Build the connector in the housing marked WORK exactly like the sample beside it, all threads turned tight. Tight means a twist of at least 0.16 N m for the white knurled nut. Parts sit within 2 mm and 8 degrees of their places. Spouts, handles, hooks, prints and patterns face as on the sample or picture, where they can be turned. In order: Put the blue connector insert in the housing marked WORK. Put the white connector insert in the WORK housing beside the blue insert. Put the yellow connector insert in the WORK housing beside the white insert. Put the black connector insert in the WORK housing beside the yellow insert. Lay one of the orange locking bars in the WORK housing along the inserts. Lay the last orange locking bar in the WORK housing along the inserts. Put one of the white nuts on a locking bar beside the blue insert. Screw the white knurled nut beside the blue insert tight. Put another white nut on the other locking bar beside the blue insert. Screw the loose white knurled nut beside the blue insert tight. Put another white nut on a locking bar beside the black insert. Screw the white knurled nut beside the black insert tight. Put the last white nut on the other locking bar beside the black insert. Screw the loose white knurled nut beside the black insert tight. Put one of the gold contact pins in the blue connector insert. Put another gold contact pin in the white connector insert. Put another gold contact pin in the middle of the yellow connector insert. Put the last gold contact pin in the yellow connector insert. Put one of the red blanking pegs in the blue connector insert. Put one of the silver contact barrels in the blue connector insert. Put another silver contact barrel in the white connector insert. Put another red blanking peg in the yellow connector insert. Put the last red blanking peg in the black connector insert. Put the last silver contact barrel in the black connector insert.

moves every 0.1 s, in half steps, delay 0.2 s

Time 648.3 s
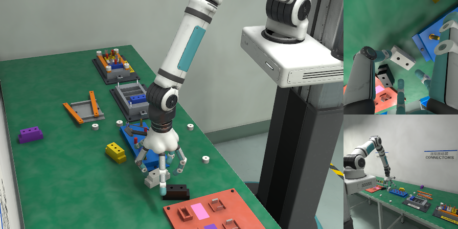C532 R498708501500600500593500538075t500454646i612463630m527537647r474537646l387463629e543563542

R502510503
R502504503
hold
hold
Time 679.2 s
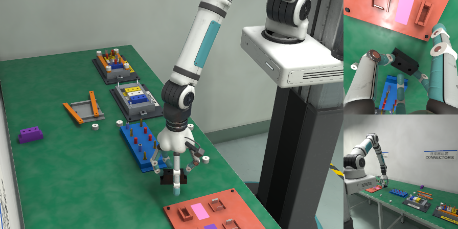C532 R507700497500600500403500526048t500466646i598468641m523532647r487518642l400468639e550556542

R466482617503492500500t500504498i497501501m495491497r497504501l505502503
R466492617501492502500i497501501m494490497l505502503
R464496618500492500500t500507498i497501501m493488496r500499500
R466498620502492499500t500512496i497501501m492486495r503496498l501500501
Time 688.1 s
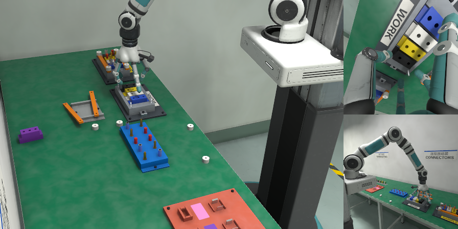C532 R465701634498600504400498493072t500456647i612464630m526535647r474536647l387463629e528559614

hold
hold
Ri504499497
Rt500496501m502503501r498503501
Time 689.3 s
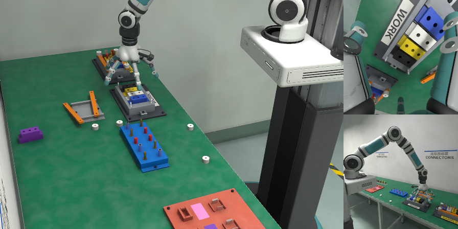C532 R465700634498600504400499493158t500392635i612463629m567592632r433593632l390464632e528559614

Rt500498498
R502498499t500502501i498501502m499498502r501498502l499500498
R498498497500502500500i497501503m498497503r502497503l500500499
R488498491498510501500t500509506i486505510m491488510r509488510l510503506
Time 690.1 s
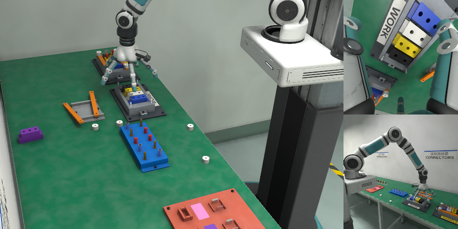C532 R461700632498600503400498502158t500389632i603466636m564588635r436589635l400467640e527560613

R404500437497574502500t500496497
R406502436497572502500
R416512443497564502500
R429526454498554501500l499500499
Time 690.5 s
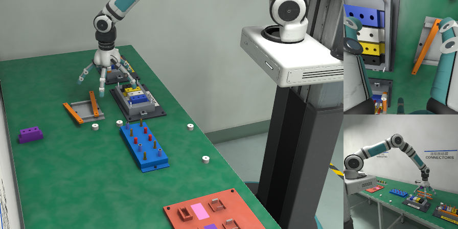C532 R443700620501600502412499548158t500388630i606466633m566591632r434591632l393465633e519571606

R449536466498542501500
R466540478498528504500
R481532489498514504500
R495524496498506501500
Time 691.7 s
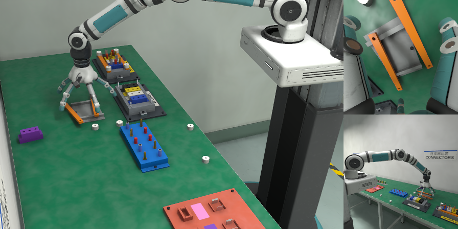C532 R424712607500600500446500584158t500387630i606466633m567592632r433592632l393465632e511597601

R501510502
R501518502
R501522502
R503518500
R502510499501500502500
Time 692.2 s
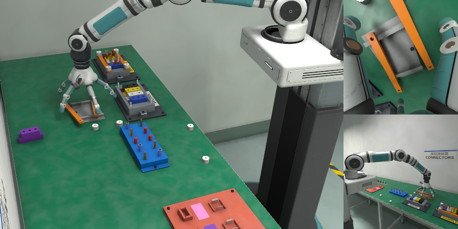C532 R424714607500600500446501584158t500387630i606466633m567592632r433592632l393465632e511599601

hold
hold
hold
R503498500
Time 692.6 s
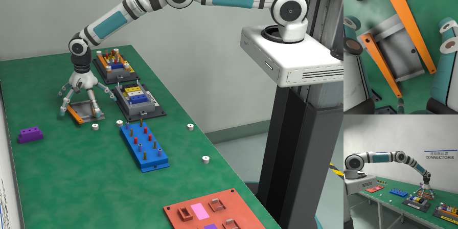C532 R424718607500600500446500584158t500387630i606466633m567592632r433592632l393465632e511601601

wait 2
Rt500496498i505498497m502503498r504495505l496499497
Rt500510509r507491509
Rt500514511i505498497m502502498r507491508
Rt500512510l497499498
Rt500507505r502496503
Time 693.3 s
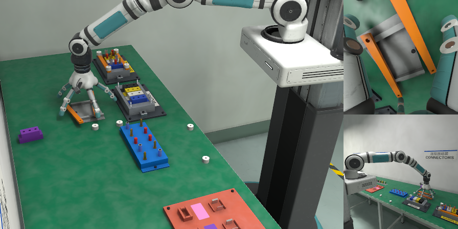C532 R424718607500600500446500584158t500386631i610464630m568594630r436589635l391465631e511601601

Rt500507504r504492505
Rt500503502r505488507
Rt500502501r507484508
Rr507482509
Rr507482509
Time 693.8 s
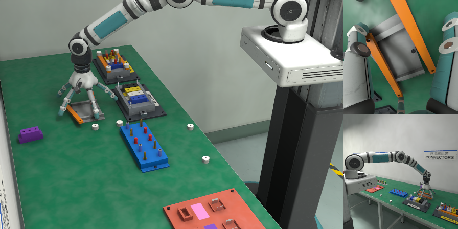C532 R424717607500600500446500584158t500396639i612464629m569595629r439585639l388464629e511601601

Rr507483508
hold
hold
R503496500
R504488499500498500500
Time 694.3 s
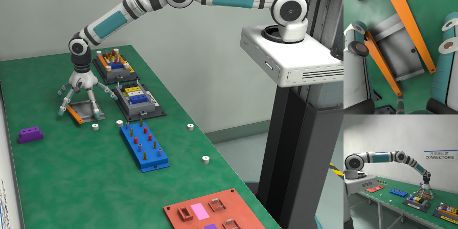C532 R424717608500600501446499584158t500393637i612464629m569595629r440582641l388464629e511601601

R508468501500488500500
R512450503498474501500
R522438506498456501500
R533440507499436498500
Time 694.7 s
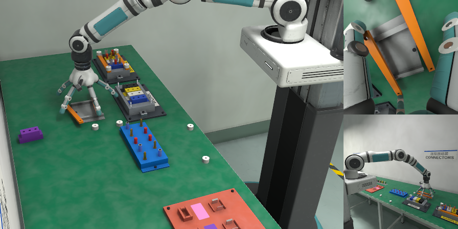C532 R424713608500600501440499580158t500392636i612464629m569595629r440581641l388464629e511598600

R540454510502420499500
R546472510502410499500
R549486511499406498500
R547494512499404498500
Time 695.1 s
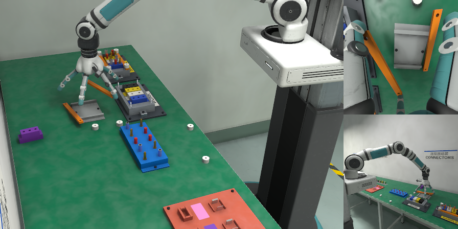C532 R432702609499600501408499539158t500392636i612463629m569595629r440581641l388464629e514582601

R546498510500404500500
R547498509500404500500
R549498511502406499500
R547498512502406499500
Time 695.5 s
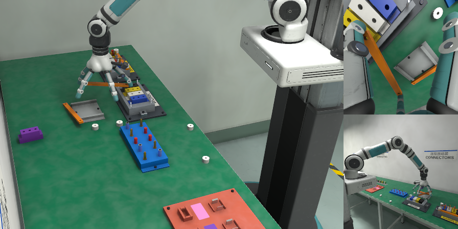C532 R442701612500600500405500468158t500392636i612463629m569595629r440581641l388464629e518572603

R546498510500404500500
R549498511500404500500
R549498511502404499500
R547498512500406497500
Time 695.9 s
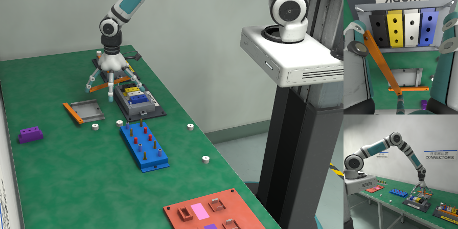C532 R452701614500600500451500413158t500392636i612463629m569595629r440581641l388464629e522566604

R546498510499408498500
R543498510500412500500
R539498508500424500500
R530498507500436500500
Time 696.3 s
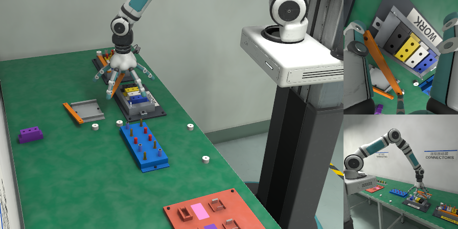C532 R462701617500600500520500402158t500392636i612463629m569595629r440581641l388464629e525560606

R522498506500452500500
R518500504500470500500
R510506503500484500500
R506512501500492500500
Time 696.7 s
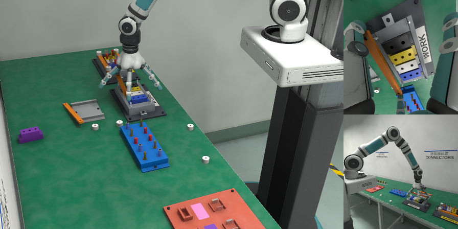C532 R468701618500600500560500420158t500392636i612463629m569595629r440581641l388464629e528557607

R503510500
R503506500
hold
R502500499
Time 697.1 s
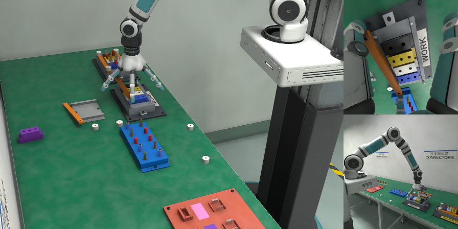C532 R468704618500600500564500424158t500392636i612463629m569595629r440581641l388464629e527558607

hold
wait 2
R502498499497500500500
R502500496
R502502496
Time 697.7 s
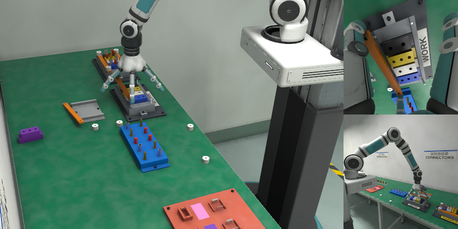C532 R468704618500600500564500423158t500392636i612463629m569595629r440581641l388464629e527558607

R503506498
R503508500
R503508500
R500504500
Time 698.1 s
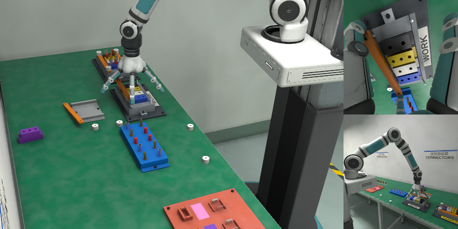C532 R469705618501600499564499423158t500392636i612463629m569595629r440581641l388464629e526559607

R500500500
hold
R503498500
hold
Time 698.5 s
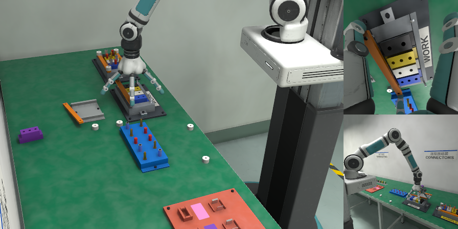C532 R469707618501600499564499423158t500392636i612463629m569595629r440581641l388464629e526560607

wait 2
R502500499
R502504499
R501510502
R501512502
R503514500
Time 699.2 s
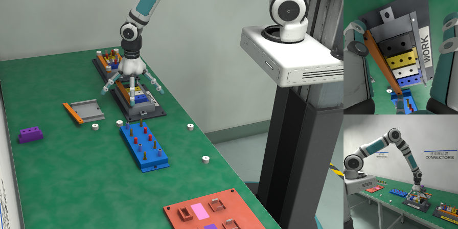C532 R469707617500600499564499423158t500392636i612463629m569595629r440581641l388464629e526561607

R502512499
R502506499
R503502500
hold
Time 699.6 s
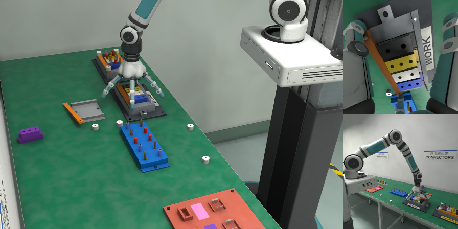C532 R468710618500600499564499423158t500392636i612463629m569595629r440581641l388464629e524563608

hold
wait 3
Rt500503502r500501500
Rt500501500r500500501
Rt500499500r499500500l499500500
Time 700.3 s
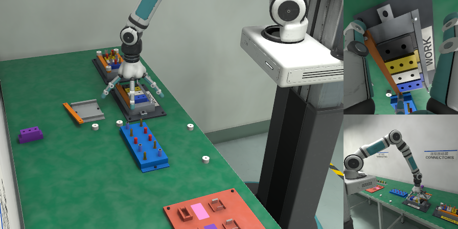C532 R469711618500600499564499423158t500392636i612463629m569595629r440581641l388464629e524563608

Rt500499499r500499500l499500499
Rt500498499
Rt500499499r500500499
Rt500495495r497503496
Rt500490490m500501499r494509490
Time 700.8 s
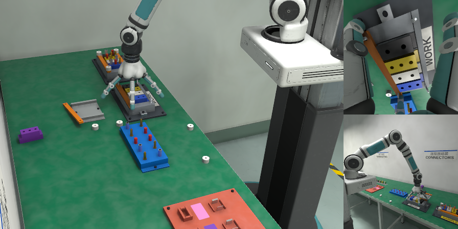C532 R469711618500600499564499423158t500390635i612463629m569595629r439583640l388464629e524563608

Rt500492491r493511490l499499499
Rt500496495i500500499r493511491
Rt500500499m501501499
Rt500499499
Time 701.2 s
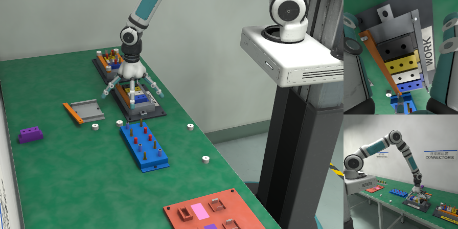C532 R469711618500600499564499423158t500382627i612463629m569595629r435589633l388464629e524563608

hold
hold
R502492499t500501501i499500501m499499501r501499501l501500501
R500484500t500500501
R496468498499500498500t500505504i492503506m495494506r505494506l508503506
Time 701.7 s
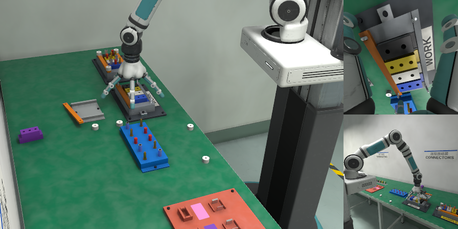C532 R469711618500600499564499423158t500383627i610464630m570596629r430596629l388464629e524563608

R487456493t500501501i499501501m499499501r501499501l501501501
R465462484497496500500t500502501i498501502m498497503r502497503l502501502
R441476475497494500500i503499497m500500499r500500499l499500499
R415488465496492498500i502499498
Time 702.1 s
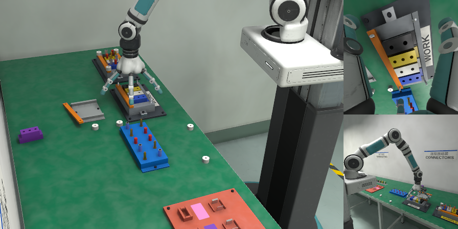C532 R467705617501600498564498423158t500386630i606466634m567592632r433592632l392465632e526560607

R398496455496490498500
R391500453494490499500
R393500453494490499500
R404508460494492499500
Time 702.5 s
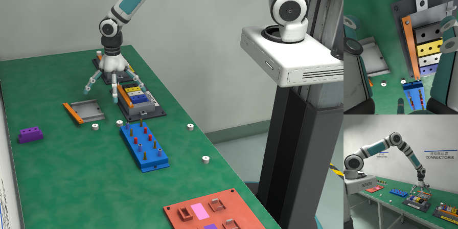C532 R449702609503600496569495428158t500386630i608465632m566591632r434591632l392465632e520568603

R418518465496492501500
R438530475498494501500
R458536482498496501500
R478534491
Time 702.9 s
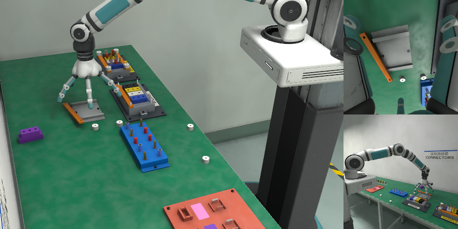C532 R428704599505600493574491433158t500386630i608465631m566591632r434591632l391465632e512589599

R490526497
R497514500
R501506502
R501500502
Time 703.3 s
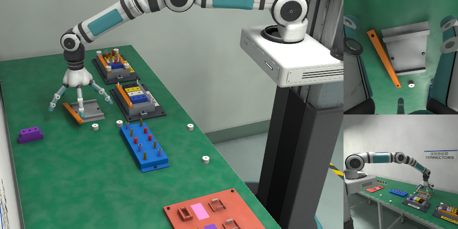C532 R422712597505600492575491434158t500386630i608465631m566591632r434591632l391465632e510604598

hold
hold
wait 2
R501502502
R501510502
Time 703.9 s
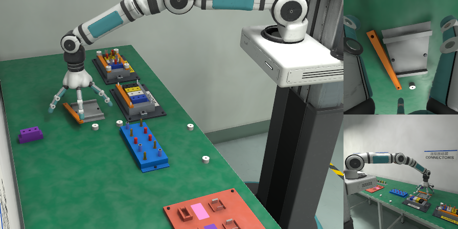C532 R421713597505600492575491434158t500386630i608465631m566591632r434591632l391465632e510605598

R503518500
R503522500
R501516502
R503510500
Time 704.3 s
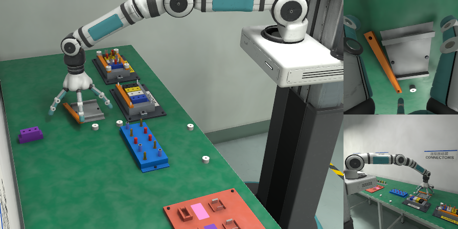C532 R421716597505600492575491434158t500386630i608465631m566591632r434591632l391465632e510608598

hold
hold
R503498500
hold
hold
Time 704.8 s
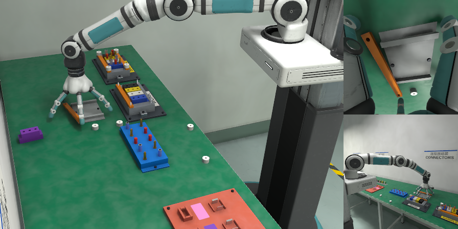C532 R421718597505600492575491434158t500386630i608465631m566591632r434591632l391465632e510611598

Rt500501503i503499498m503504497r505492508l497499498
Rt500514512
Rt500513510r506492507
hold
Rt500506504r504495503
Rt500505503r505492505
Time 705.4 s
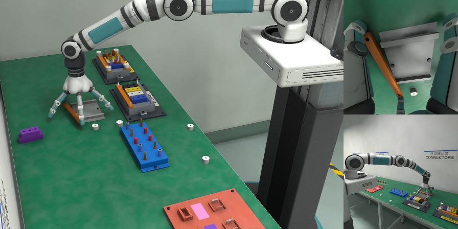C532 R421718597505600492575491434158t500395638i611464629m569595629r438585639l389464630e510611598

Rr506489507
Rr505488508
Rr504487507
Rr505485508
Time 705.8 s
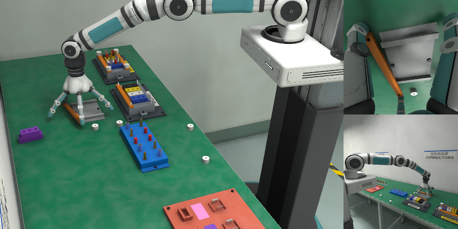C532 R421718597505600492575491434158t500396639i612464629m569595629r440585639l388464629e510610598

hold
hold
R503496500
R504488502
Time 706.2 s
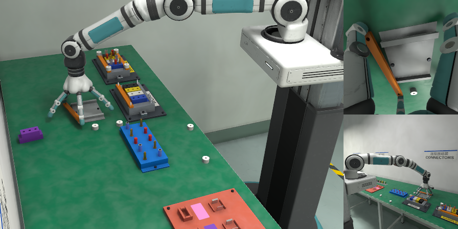C532 R421718597505600492575491434158t500395638i612464629m569595629r439583640l388464629e510611598

R508468504500508500500
R512448506501522502500
R523436510501542502500
R537434515502560499500
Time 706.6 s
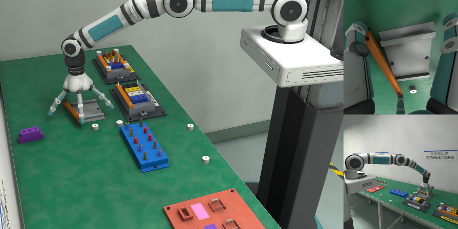C532 R422715597505600491573491432158t500394638i611464629m569595629r440582641l388464629e510606598

R546448520502576499500
R551466521503588500500
R554482521504596499500
R555492523503598498500
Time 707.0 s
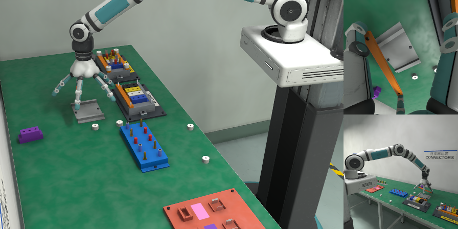C532 R428703600500600492538492408158t500394638i612464629m569595629r440582641l388464629e514584600

R554498524500596497500
R553498523502596499500
R554498521503598498500
R554498521502598496500
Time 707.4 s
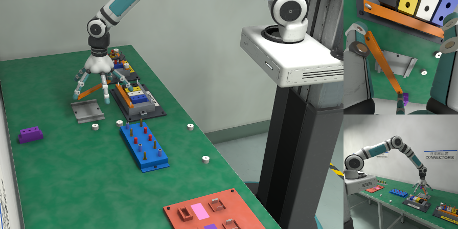C532 R440700605496600495466494406158t500394638i612464629m569595629r440581642l388464629e519570601

R554498524500596497500
R554498524500596497500
R553498523499598496500
R553498523499598496500
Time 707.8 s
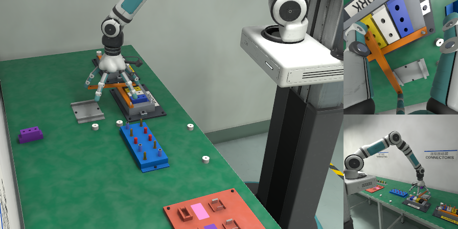C532 R451700611496600500411496454158t500394638i612464629m569595629r440581642l388464629e523563603

R553498523498594497500
R550498522499588498500
R545498519499578498500
R537498515499566498500
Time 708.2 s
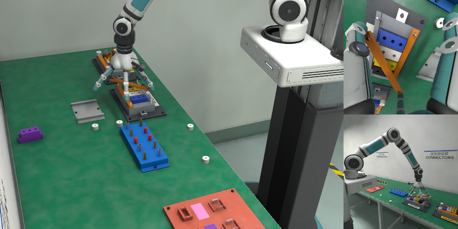C532 R463700616498600501404498526158t500394638i612464629m569595629r440581642l388464629e527558605

R527500512499550498500
R519502508499532498500
R511510504499518498500
R504516502500508500500
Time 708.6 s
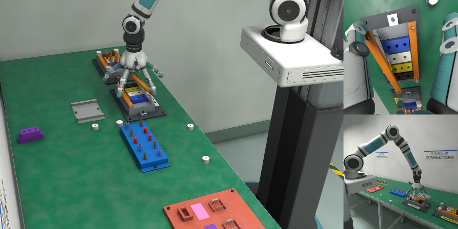C532 R471701619500600500429499570158t500394638i612464629m569595629r440581642l388464629e529555608

R503514500
R503506500
R503502500500500500500
hold
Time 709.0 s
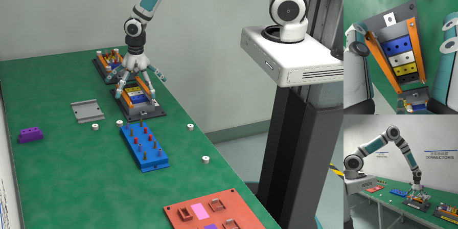C532 R472704620500600500435500576158t500394638i612464629m569595629r440581642l388464629e528557608

hold
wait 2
R501496502501500502500
R501494502504502502500
R501494502504502502500
